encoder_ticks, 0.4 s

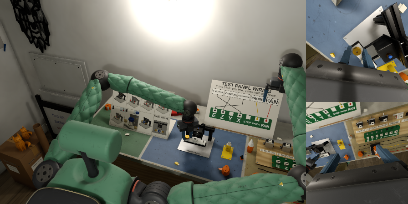R joints 149 73 -122 84 -77 116 -163, 638 -717 364, 0 0 -100, -12 -99 0, 110. L joints 114 0 -101 99 112 -76 128, 572 -294 93, 0 0 -100, 54 -84 0, 33. Torso joints 509. Base. Camera -412 -417 1078, 76 25 -60, 27 -96 -5
3744,2877,662,3009,1174,3371,190,110,3349,2043,897,3178,3325,1187,3499,33,509,0,0,2048

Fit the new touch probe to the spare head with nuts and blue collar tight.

3743,2877,662,3008,1174,3371,190,110,3373,2038,875,3177,3352,1211,3730,17,509,0,0,2048
